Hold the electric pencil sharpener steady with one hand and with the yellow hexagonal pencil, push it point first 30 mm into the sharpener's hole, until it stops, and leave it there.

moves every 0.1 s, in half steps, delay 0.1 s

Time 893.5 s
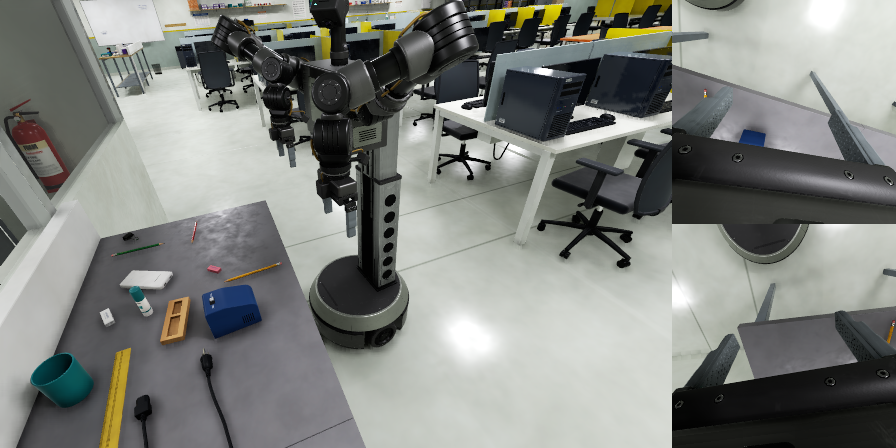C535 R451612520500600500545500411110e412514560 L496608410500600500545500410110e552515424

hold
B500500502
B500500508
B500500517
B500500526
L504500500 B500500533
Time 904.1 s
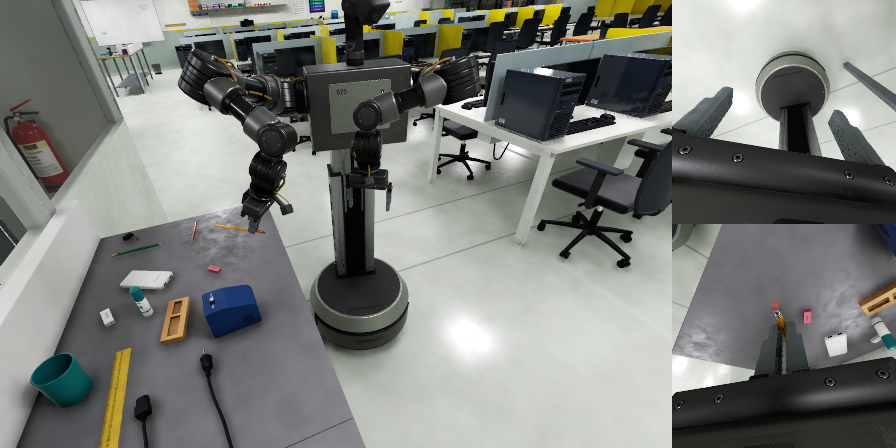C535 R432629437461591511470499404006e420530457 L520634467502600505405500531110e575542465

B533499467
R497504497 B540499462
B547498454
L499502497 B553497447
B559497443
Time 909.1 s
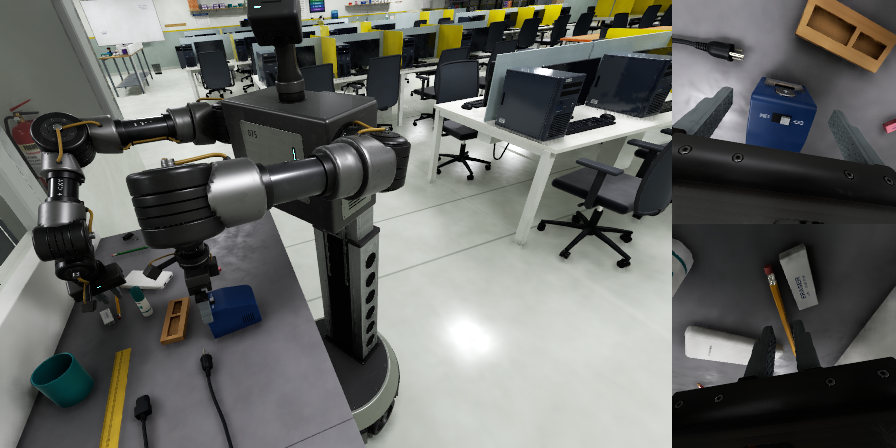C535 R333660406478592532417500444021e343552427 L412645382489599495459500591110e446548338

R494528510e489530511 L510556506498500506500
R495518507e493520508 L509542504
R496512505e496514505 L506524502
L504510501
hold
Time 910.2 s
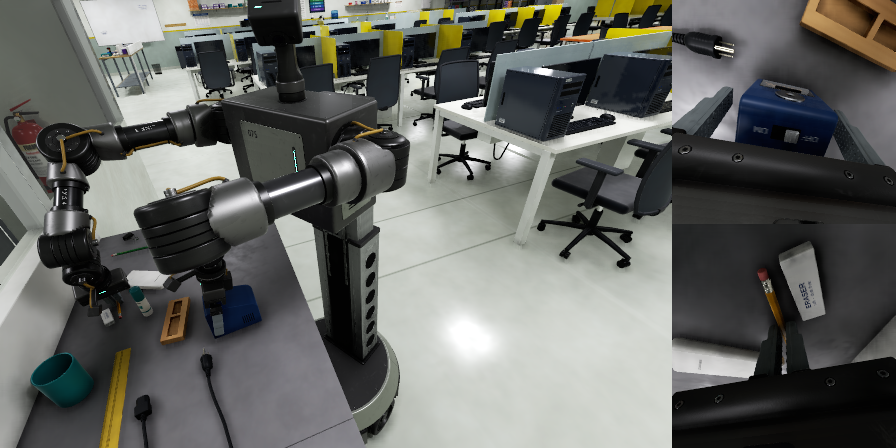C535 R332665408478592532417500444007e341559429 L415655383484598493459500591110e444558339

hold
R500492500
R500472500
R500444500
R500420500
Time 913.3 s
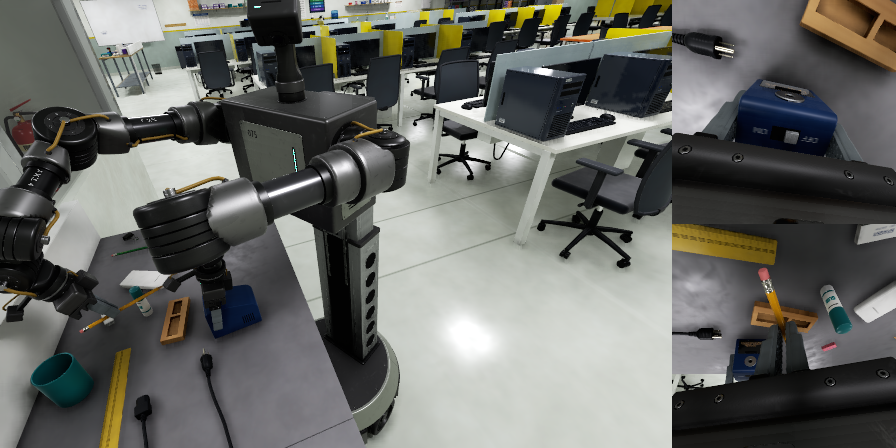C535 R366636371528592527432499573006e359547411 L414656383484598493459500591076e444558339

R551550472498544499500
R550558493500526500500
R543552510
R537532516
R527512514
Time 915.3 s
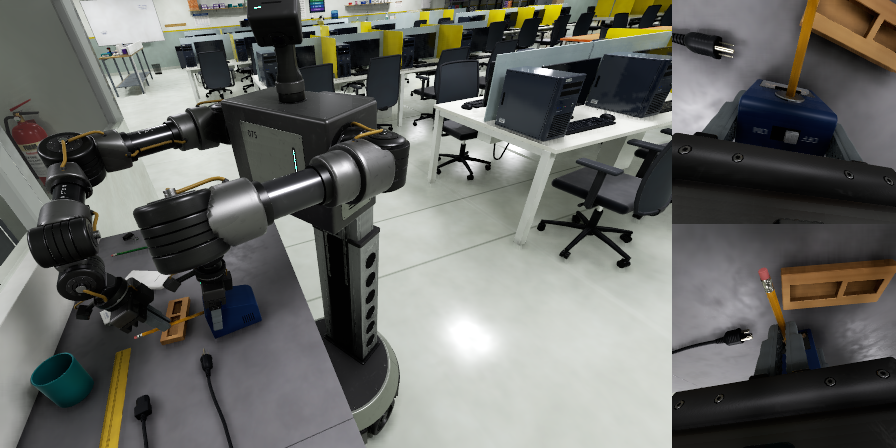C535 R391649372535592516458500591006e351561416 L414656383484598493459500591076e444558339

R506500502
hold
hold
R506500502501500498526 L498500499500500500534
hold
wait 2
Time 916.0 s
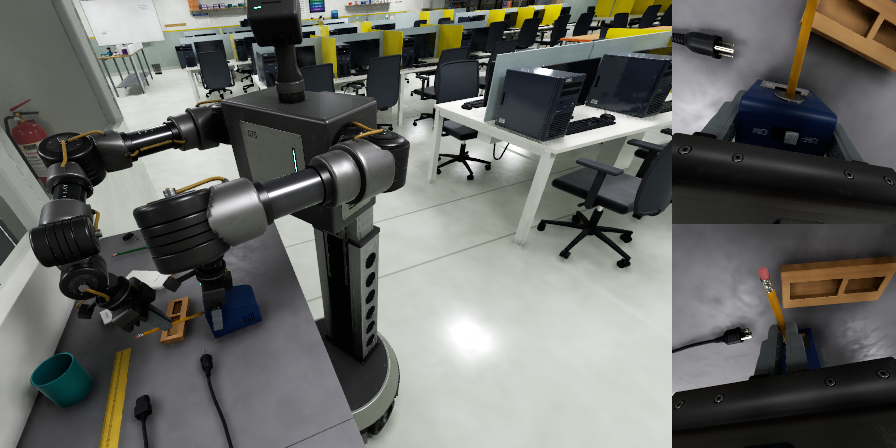C535 R391649372535592516458500591009e350561416 L414656383484598493459500591084e444558339

hold
hold
R494490498 L500488500
R487474495 L498468499
R476454489 L496444499
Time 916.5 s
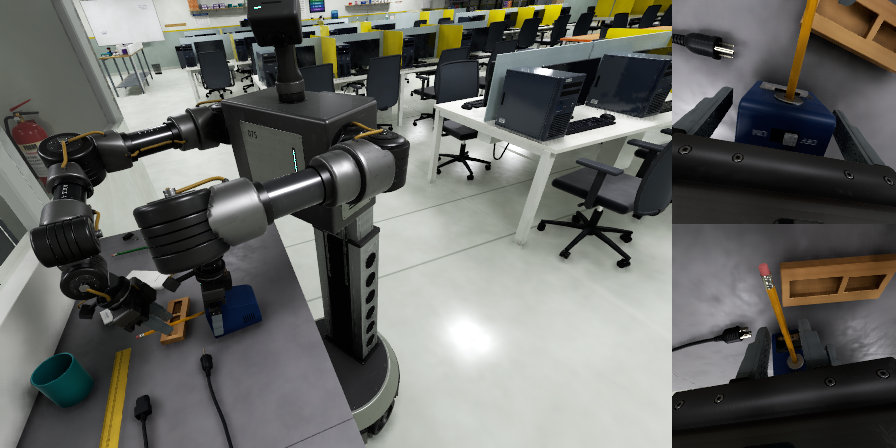C535 R391648372536592517458500591032e350560416 L414655383484598493459500591110e444557339

R467438485 L494422498
R462428481 L494410498
R462428481e513432499 L495410496e519422501
R470440484e516436498 L495424496
R476456489e513454499 L494444498
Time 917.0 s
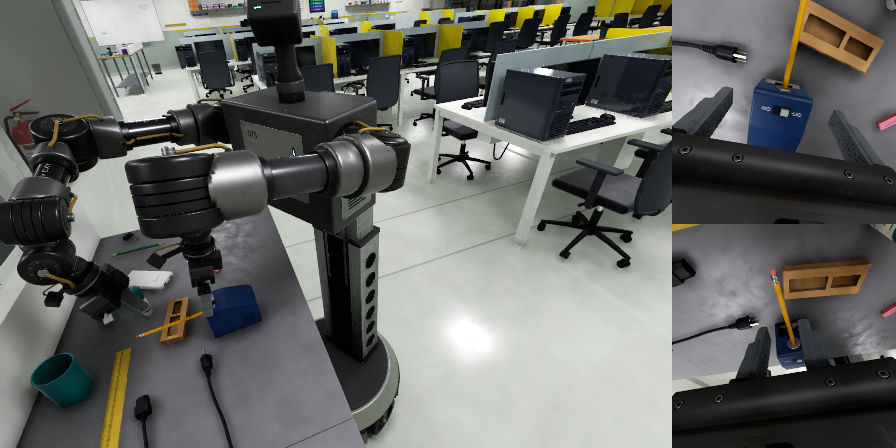C535 R383633369536592516458500591032e352549417 L413636382484598493459500591110e448542338

R487476495 L498470499
R493490497 L498488499
hold
hold
hold
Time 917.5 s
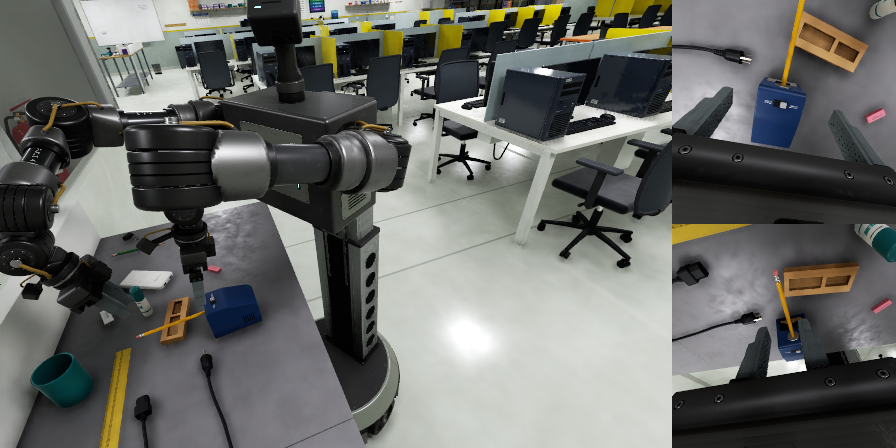C535 R380627367535592516458500591032e354542416 L412628382484598493459500591110e450535339

hold
hold
hold
hold
hold
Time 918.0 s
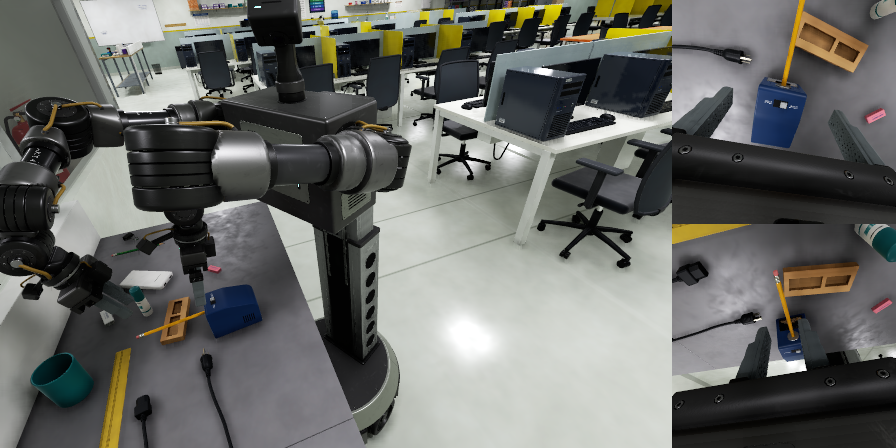C535 R380627367535592517458500591032e354542416 L412628382484598493459500591110e450535339

hold
hold
hold
hold
hold
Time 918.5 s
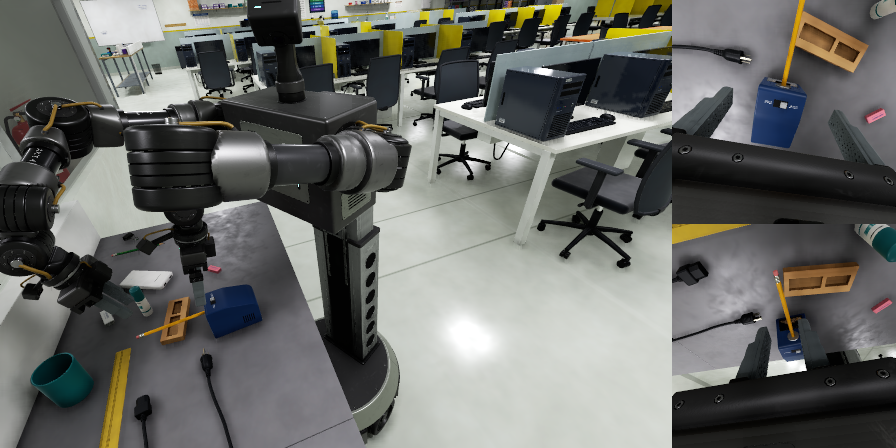C535 R380627367535592517458500591032e354542416 L412628382484598493459500591110e450535339

hold
hold
hold
hold
hold
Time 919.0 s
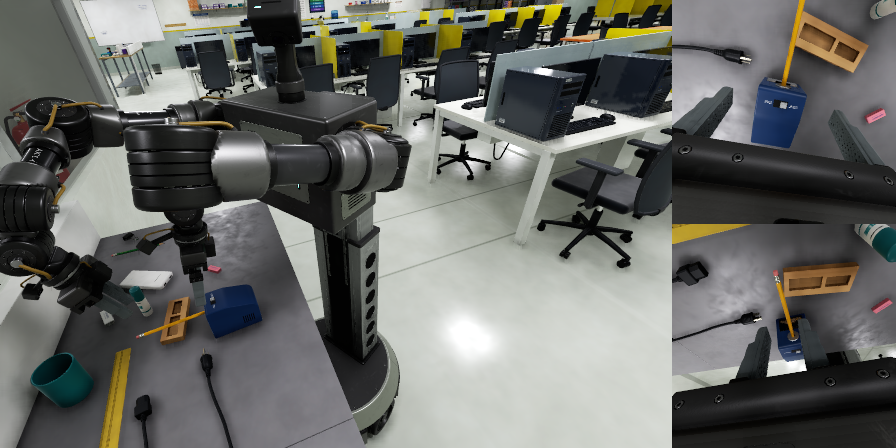C535 R380627367535592517458500591032e354542416 L412628382484598493459500591110e450535339

done
